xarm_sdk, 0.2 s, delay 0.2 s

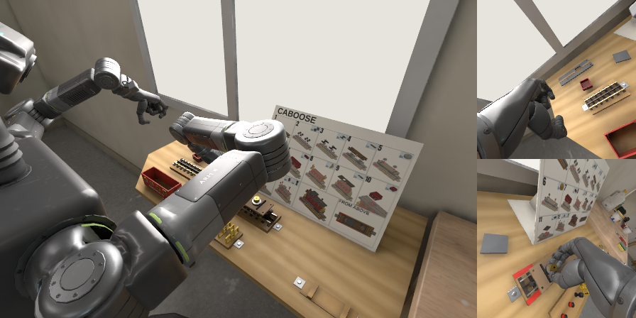R 463 -13 76, 0 0 -100, 50 -87 0, 12, tips 13 32 124, 25 59 126, 6 59 125, -10 43 56, -22 42 51. L 449 327 197, 0 0 -100, -100 0 0, 23, tips 17 -20 106, 17 -74 107, 6 -44 74, -10 -40 66, -21 -39 59. Base. Camera 26 -451 586, 62 55 -56, 65 -76 -3
right.set_servo_cartesian([463.1, -13.2, 75.5, 179.7, -0.2, 29.9])
right.set_gripper_position(105)
right.move_thumb(13.3, 32.1, 124.3)
right.move_index(24.8, 59.3, 125.5)
right.move_middle(6.4, 58.6, 125.5)
right.move_ring(-10.1, 43.3, 55.8)
right.move_little(-21.9, 42.0, 51.1)
left.set_servo_cartesian([449.2, 327.1, 196.8, 180.0, -0.2, -90.0])
left.set_gripper_position(207)
left.move_thumb(16.7, -20.4, 106.5)
left.move_index(16.6, -73.7, 107.3)
left.move_middle(6.4, -43.8, 74.1)
left.move_ring(-9.7, -40.2, 66.3)
left.move_little(-21.2, -39.0, 59.4)
base.move(0.0, 0.0, 0.0)

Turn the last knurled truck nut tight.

right.set_servo_cartesian([462.7, -13.4, 75.3, 180.0, 0.0, 48.1])
right.set_gripper_position(200)
right.move_thumb(14.3, 27.4, 124.3)
right.move_index(24.8, 65.6, 125.4)
right.move_middle(6.4, 64.9, 125.4)
right.move_ring(-10.1, 41.3, 59.8)
right.move_little(-20.9, 40.0, 54.1)
left.set_servo_cartesian([449.5, 326.4, 197.3, 180.0, -0.2, -90.0])
left.set_gripper_position(209)
left.move_thumb(16.2, -19.8, 106.6)
left.move_index(16.6, -73.8, 107.3)
left.move_middle(6.4, -43.7, 73.7)
left.move_ring(-9.8, -40.5, 65.7)
left.move_little(-21.0, -39.0, 59.4)
base.move(0.0, -0.2, 0.0)
